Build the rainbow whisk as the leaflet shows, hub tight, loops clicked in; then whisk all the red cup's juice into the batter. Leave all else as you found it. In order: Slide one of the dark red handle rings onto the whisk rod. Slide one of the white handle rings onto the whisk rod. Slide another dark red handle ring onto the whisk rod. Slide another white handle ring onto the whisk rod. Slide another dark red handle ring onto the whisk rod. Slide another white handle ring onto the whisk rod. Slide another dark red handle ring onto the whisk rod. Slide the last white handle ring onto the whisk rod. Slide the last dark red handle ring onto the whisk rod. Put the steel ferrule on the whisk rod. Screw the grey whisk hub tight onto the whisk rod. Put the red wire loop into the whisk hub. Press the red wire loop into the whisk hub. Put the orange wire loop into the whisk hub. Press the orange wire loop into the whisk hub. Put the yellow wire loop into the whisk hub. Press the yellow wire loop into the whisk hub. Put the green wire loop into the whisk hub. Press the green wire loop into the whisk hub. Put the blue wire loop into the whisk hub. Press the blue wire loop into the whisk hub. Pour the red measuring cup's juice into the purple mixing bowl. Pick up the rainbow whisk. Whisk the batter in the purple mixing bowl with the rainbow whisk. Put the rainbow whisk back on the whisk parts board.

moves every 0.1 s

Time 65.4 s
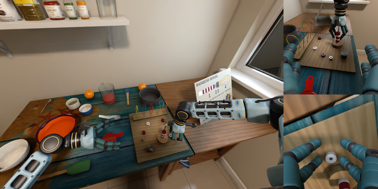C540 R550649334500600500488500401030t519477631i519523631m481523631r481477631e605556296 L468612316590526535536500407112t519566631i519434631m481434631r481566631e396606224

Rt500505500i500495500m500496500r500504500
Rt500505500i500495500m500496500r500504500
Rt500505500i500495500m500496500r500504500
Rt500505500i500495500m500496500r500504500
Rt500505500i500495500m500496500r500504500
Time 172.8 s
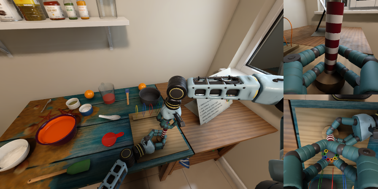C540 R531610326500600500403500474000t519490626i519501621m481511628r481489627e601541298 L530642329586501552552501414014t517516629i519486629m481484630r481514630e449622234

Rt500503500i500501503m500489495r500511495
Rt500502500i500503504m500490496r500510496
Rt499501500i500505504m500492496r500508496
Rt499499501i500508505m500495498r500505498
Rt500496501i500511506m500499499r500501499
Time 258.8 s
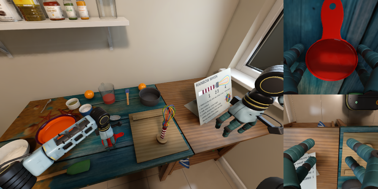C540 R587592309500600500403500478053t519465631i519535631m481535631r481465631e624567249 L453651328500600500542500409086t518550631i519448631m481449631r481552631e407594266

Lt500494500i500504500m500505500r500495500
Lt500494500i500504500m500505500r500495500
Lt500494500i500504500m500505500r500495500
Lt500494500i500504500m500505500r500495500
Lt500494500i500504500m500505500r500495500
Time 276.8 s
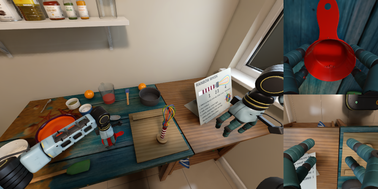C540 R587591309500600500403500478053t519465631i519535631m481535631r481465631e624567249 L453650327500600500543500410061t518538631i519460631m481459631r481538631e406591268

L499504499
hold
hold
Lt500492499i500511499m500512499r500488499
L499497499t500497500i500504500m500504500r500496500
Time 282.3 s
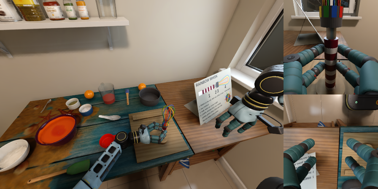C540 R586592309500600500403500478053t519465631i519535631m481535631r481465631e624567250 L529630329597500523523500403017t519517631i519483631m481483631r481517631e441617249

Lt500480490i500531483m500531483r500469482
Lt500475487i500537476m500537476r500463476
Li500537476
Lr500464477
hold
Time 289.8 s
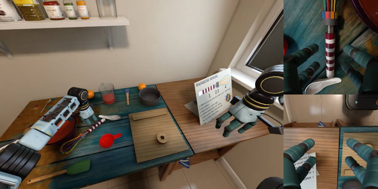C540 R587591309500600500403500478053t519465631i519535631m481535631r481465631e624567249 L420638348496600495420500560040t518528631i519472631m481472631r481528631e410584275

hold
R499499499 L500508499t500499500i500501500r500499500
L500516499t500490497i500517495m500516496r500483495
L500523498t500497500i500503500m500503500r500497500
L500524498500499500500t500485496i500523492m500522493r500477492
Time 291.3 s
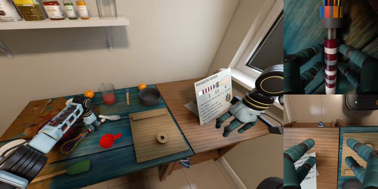C540 R587591309500600500403500478053t519465631i519535631m481535631r481465631e624567249 L421651348496600495419500559025t518520631i519479631m481479631r481520631e413587275

Lt500494500i500505500m500505500r500494500
Lt500494500i500505500m500505500r500494500
Lt500500499i500505500r500494500
Lt500497499i500501499m500502499r500498499
Lt500494498i500506498m500507498r500493497
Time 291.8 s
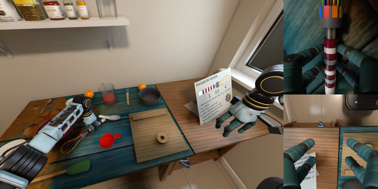C540 R587591309500600500403500478053t519465631i519535631m481535631r481465631e624567249 L421651348496600495419500559019t518517631i519482631m481481631r481517632e414587275

Lt500490497i500511496m500512496r500488495
Lt500490497i500514495m500514495r500486495
Lm500514495
Lr500488495
hold
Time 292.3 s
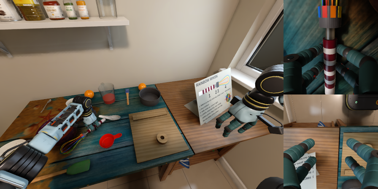C540 R587591309500600500403500478053t519465631i519535631m481535631r481465631e624567249 L421651348496600495419500559017t518515631i519482631m481482631r481515631e414587275

hold
L502492495502500498500
L504485491505500496500
L506478487507500494500
L506476485508500493500
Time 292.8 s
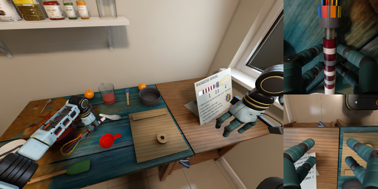C540 R587591309500600500403500477053t519465631i519535631m481535631r481465631e624567249 L423646345501600501419500559017t518515631i519482631m481482631r481515631e408589270

L506475485507500494500
L505478487506500495500
L504486492
hold
L500498498500500499500
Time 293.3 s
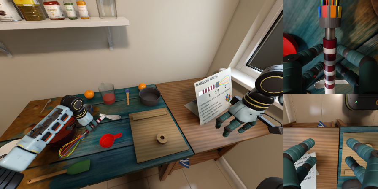C540 R587591309500600500403500478053t519465631i519535631m481535631r481465631e624567249 L425640342506599508419500559017t518515631i519482631m481482631r481515631e401591264

hold
hold
hold
hold
hold
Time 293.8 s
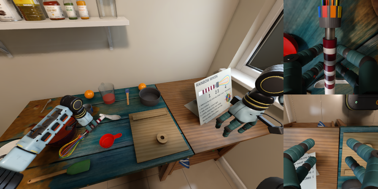C540 R587591309500600500403500478053t519465631i519535631m481535631r481465631e624567249 L425640342507599508419501559017t518515631i519482631m481482631r481515631e401591263

hold
L499490498504500498500t500492497m500515494r500489496
L499480496507500495500
L497466493512499492500
L494456490516499489500
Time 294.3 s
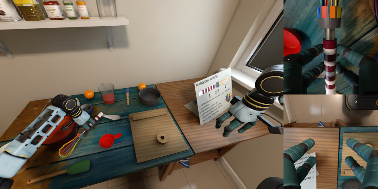C540 R587591309500600500403500477053t519465631i519535631m481535631r481465631e624567249 L424632341513597518419500559016t518515631i519483631m481485630r481513630e397591259

L492449486519499487500m500510497r500490496
L490446484521499485500
L489446481522499485500
L487446479522499485500
L485448476522500485500
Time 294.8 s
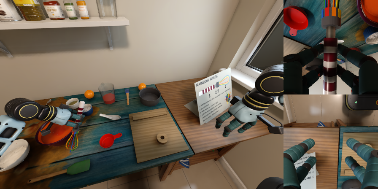C540 R587591309500600500403500478053t519465631i519535631m481535631r481465631e624567249 L420608334532581548418499557015t518515631i519484631m481492628r481506628e385589240

L484449474522500484500
L483451472523500484500
L483452471523500484500e498498441
L479454471524499483500e514520449
L472459473525499483500
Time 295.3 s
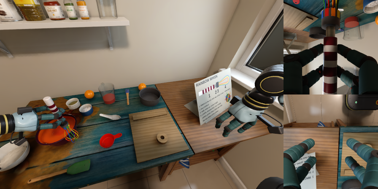C540 R587591309500600500403500478053t519465631i519535631m481535631r481465631e624567250 L413586323549550572417500556015t518515631i519484631m481493628r481505627e381586215

L462467483524498483500
L454476496523498485500
L451487512519498487500
L450495523516498489500
L451499530514498491500
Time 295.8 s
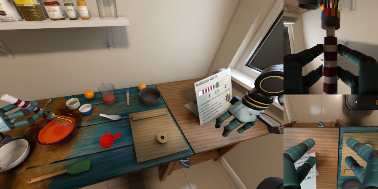C540 R587591309500600500403500478053t519465631i519535631m481535631r481465631e624567250 L393577326554515583416500554015t518515631i519484631m481492628r481505627e390600214

L454501531512498492500
L462501526510498494500
L471501519508499495500
L483501511505499497500
hold
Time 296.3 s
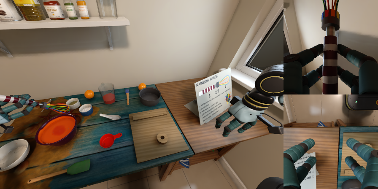C540 R587591309500600500403500478053t519465631i519535631m481535631r481465631e624567249 L379577335554500584416500554015t518515631i519484631m481493628r481505627e391601228

hold
hold
hold
hold
Li500513495
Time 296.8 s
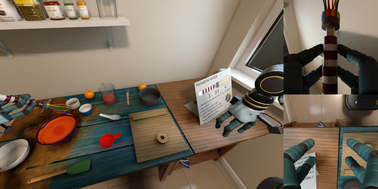C540 R587591309500600500403500478053t519465631i519535631m481535631r481465631e624567250 L379577335553500585415500553015t518515631i519484631m481492628r481505627e391601229

hold
hold
L498503494492500505500
L495508490484499510500
L494515487479499513500e478474482
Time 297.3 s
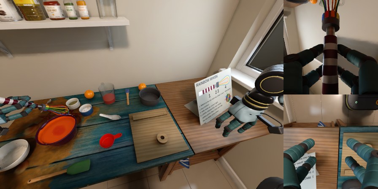C540 R587591309500600500403500478053t519465631i519535631m481535631r481465631e624567249 L378580334552513584415500553015t518515631i519484630m481492628r481505627e389598227

L495522489480500513500e481476485
L498530493485500509500e490486490
L500536498491500506500
L502538500495500503500
L502537501497500502500
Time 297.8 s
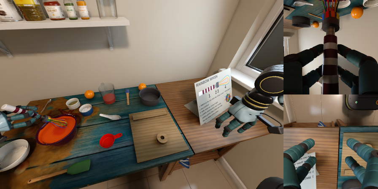C540 R587591309500600500403500478053t519465631i519535631m481535631r481465631e624567250 L377595332549534580415500553015t518515631i519484630m481492628r481505627e385594222

L502532500
L501526500
L501520499
L501516499
L501511499
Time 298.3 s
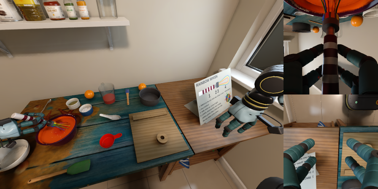C540 R587591309500600500403500478053t519465631i519535631m481535631r481465631e624567250 L378606332549535580415500553014t518515631i519484630m481492628r481505627e388598223

L500505499
hold
hold
hold
hold
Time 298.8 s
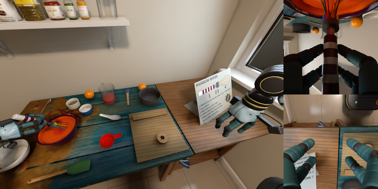C540 R587591309500600500403500478053t519465631i519535631m481535631r481465631e624567250 L377607332549535580415500553015t518515631i519484630m481492628r481505627e388598223

L501498499
hold
hold
hold
R489498500498504501500t500505500i500495500m500495500r500505500 L501499499499501501500
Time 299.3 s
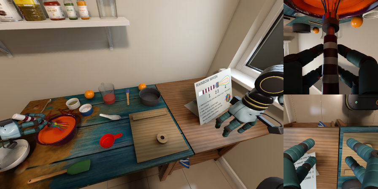C540 R586591309500600500402500478053t519465631i519535631m481535631r481465631e624567250 L378606332549535580415500553014t518515631i519484630m481492628r481505627e388598223

R475496502495508502500 L502498500499502501500
R458494505491514503500t500505500i500495500m500495500r500505500 L504497502499505503500
R445493507488519504500t500505500i500495500m500495500r500505500 L506497504500507505500
R437491508486522505500t500506498i500491498m500491498r500509498 L508496505500509507500
R433491508486523506500t500519494i500472491m500473491r500528491 L510496506499511507500
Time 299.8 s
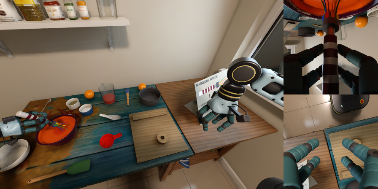C540 R565589312494599485400494503034t519474630i519525630m481525630r481474630e623555266 L380606334554539574420495560014t518515631i519484630m481492628r481505627e387596226

R432490507486524506500t500501500i500500501m500499500r500501500 L511495507498512508500
R431490507486524506500t500495502i500507502m500506502 L512495508497513509500
R431490507486524506500 L513495509497514509500
R432491508486524507500 L514496510496515509500
R432491508486524507500 L514497510495515508500
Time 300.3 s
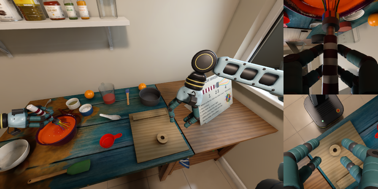C540 R535585315478593469409492540037t519473631i519526631m481526631r481474631e611542287 L386605338562550560436489576015t518515631i519484630m481492628r481505627e386592236

R432491508486524508500 L514497510495515508500
R432491508487524509500e468489528 L513497509495513507500
R433492507487523511500e468492525 L512497508495512506500
R433493508488523512500e471496522 L510498507495510504500
R433494509488523514500e473502520 L508499505496509503500
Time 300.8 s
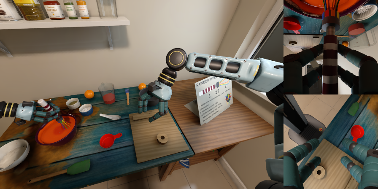C540 R504581319455581463429493570038t519473631i519527631m481527631r481473631e597537300 L391604341568560543453490588015t518515631i519484630m481492628r481505627e387586249

R433495509489523515500e475505518 L506499504497506503500
R433496509489522517500e475508517 L504499502498504502500
R433496509491522519500e476511516
R433498510492522520500e476518516 L502498499
R434498510492522522500e478525515
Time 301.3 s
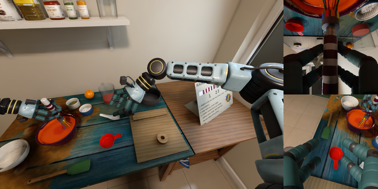C540 R473579324426561472458491590038t519473631i519527631m481527631r481473631e585540308 L392604342568562538458492590015t518515631i519484630m481492628r481505627e388583253

R434499510493522523500
R434499511494522524500
R433500511495523525500
R433501511495523525500
R434501510495522525500
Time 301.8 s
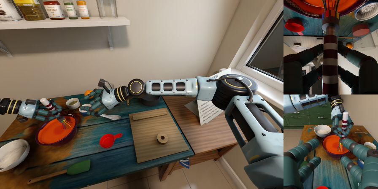C540 R442579329404529495492491599038t519473631i519527631m481527631r481473631e571551314 L392605342568562538457492590015t518515631i519484630m481492628r481505627e388583253

R434500510495522525500
R434500510495521524500
R437500509496517519500
R442501509497513513500
R452500508499508508500
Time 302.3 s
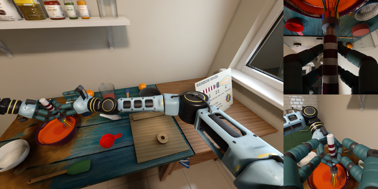C540 R414579335402502518518500598038t519473631i519527631m481527631r481473631e546567313 L393605342568562538457492590015t518515631i519484630m481492628r481505627e389583253

R464499507
R480499504
Lt500493498i500514494
hold
hold
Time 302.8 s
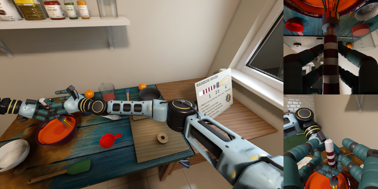C540 R406579336402500520520500598038t519473631i519527631m481527631r481473631e535572309 L393605342568562538457492590014t518515631i519485630m481492628r481505627e389583253

hold
hold
hold
R502498499 L502499499
R504498499 L503499498
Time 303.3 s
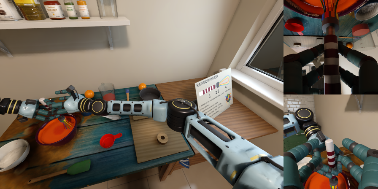C540 R406579337402500521521500598038t519473631i519527631m481527631r481473631e535572309 L393605342568562538457492590014t518515631i519485630m481492628r481505627e389583253

hold
hold
Lt500491497i500512495
hold
hold
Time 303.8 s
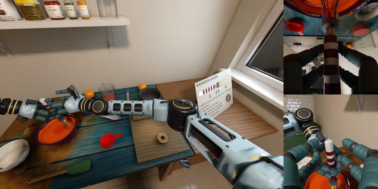C540 R407579337402500521521500598038t519473631i519527631m481527631r481473631e536572310 L393605342568562538457492590014t518515631i519485630m481492628r481505627e389583253

hold
hold
hold
Re497490502
Re497482503
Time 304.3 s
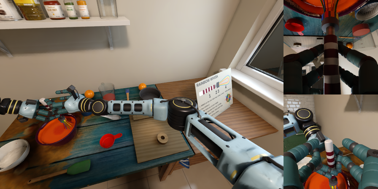C540 R407579337402500521521500598038t519473631i519527631m481527631r481473631e535571310 L393605342568562538457492590014t518515631i519485630m481492628r481505627e389583253

Re494472504
R501498498e494469502
R498498499t500503499i500496499m500496499r500504499e490473499
R491498500t500510498i500486497m500487497r500513497e483488495
R484499501500499499500t500504499i500494499m500495499r500506499e479502491
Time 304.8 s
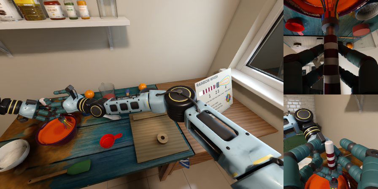C540 R404579337402499520520500598025t519479630i519520630m481520630r481480630e532560311 L393605342568562538457492590014t518515631i519485630m481492628r481505627e389583253

R480500502t500498501i500502501m500502501r500498501 L501499499
R478500503
R478500502i500505501
R478500502500500500500t500499500
R479500501
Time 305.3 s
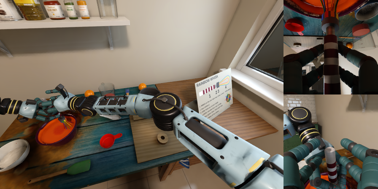C540 R394580339402500519519500598034t519475631i519525631m481524631r481476631e520562304 L393605342568562538457492590014t518515631i519485630m481492628r481505627e389583253

R484498501500499500500m500501500
R491497499
hold
hold
hold
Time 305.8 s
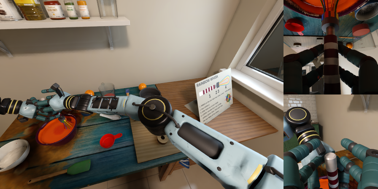C540 R390579339402500518518500598034t519475631i519525631m481525631r481476631e512560298 L393605342568562538457492590014t518515631i519485630m481492628r481505627e389583253

R503499498
hold
hold
R504499497
hold
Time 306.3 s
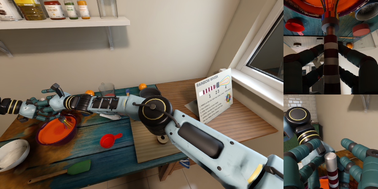C540 R390579339402500518518500598034t519475631i519525631m481525631r481476631e513560299 L393605342568562538457492590014t518515631i519485630m481492628r481505627e389583253

hold
hold
hold
Rt500511500i500490500m500490500r500505500
hold
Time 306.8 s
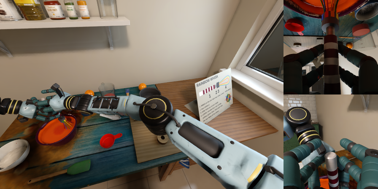C540 R390579339402500518518500598025t519480631i519521631m481521631r481477631e513560299 L393605342568562538457492590014t518515631i519485630m481492628r481505627e389583253

Rt500506500i500495500m500495500r500505500
Rt500503500i500496500m500496500r500505500
Rm500500499r500505500
Rt500502499i500498499m500498499r500501499
Rt500504498i500494498m500493498r500506498
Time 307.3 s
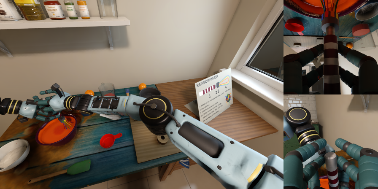C540 R390579339402500518518500598013t519486631i519515631m481518631r481482631e513560299 L393605342568562538457492590014t518515631i519484630m481492628r481505627e389583253

Rt500500499i500499500m500496500r500504500
Rt500499500m500496500r500505500
Rt500498501m500496500r500506500
Rm500495499r500506499
Rm500494499r500506499
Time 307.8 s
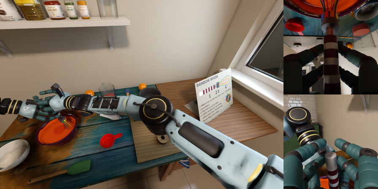C540 R390579339402500518518500598013t519485631i519514631m481518632r481483632e513560299 L393605342568562538457492590014t518515631i519484630m481492628r481505627e389583253

Rr500507498
Rm500493498
Rm500492498r500508498 L502499499t500495498i500507498m500502499r500498499
Lt500499500i500501500m500501500r500499500
Rm500491497r500508497 Lt500502500i500498500m500498500r500502500
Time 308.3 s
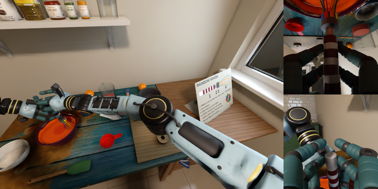C540 R390579339402500518518500598013t519485631i519514631m481518632r481483632e513560299 L393605342568562538457492590016t518516631i519483630m481492628r481506628e389583253

Rm500490497r500509497 Lt500504500i500496500m500496500r500504500
Lt500509500i500491500m500489501r500513502
Rm500489496r500509496 Lt500509500i500490501m500487502r500515503
Rr500510496 Lt500506500i500495501m500489502r500513503
Rm500489496 Lt500502500m500492502r500509502
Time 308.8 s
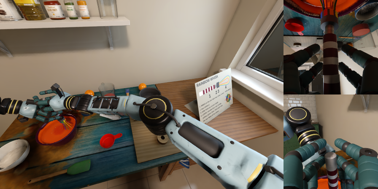C540 R390579339402500518518500598013t519485631i519514631m481517632r481483632e513560299 L393605342568562538457492590035t518525631i519474631m481479630r481520630e389583253

Rm500488496 Li500501500
Rm500488495r500511496
Lr500502500
Rm500487495r500512495 Lm500499500
Rr500513495
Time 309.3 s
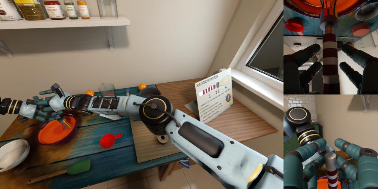C540 R390579339402500518518500598013t519485631i519514631m481516631r481483632e513560299 L393605342568562538457492590034t518525631i519475631m481475631r481525631e389583253

Rm500487495 L501499499500499499500
Rr500514495 L501499498501498497500
L500499498502496495500
Rm500486495r500515494 L499499498504494492500
L498499498504493490500
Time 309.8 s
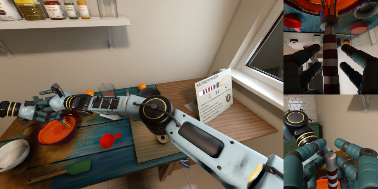C540 R390579339402500518518500598013t519485631i519514631m481516631r481483632e513560299 L393605342570558542453493588034t518525631i519475631m481475631r481525631e389585251

L498499498506491488500
Rm500485494r500516494 L498500497507490486500
L498500496508489485500
L498500496509488485500
Rm500484494r500517493 L498500496510487485500e506521477
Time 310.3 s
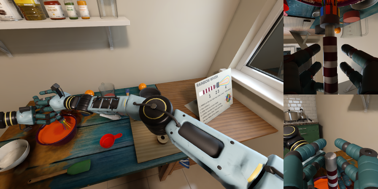C540 R390579339402500518518500598013t519485631i519514631m481516631r481483632e513560299 L391604342572535560437495578034t518525631i519475631m481475631r481525631e390593244

L498501496511486485500
Rr500518493 L498501495511486485500
Rm500483493 L498501495511487486500
L499501495511488488500
Rr500519492 L500501496511489489500
